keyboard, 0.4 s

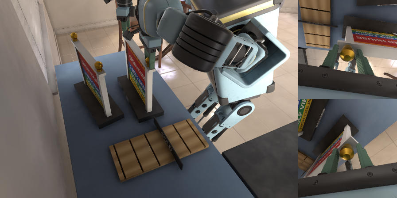R -106 452 925, 0 100 -2, 16 2 99, 41. L 4 453 670, 0 100 -1, -31 1 95, 41. Base. Camera 761, 0 70 72, 100 0 0

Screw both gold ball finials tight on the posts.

R> q32 x9 L> d1 q32 x13
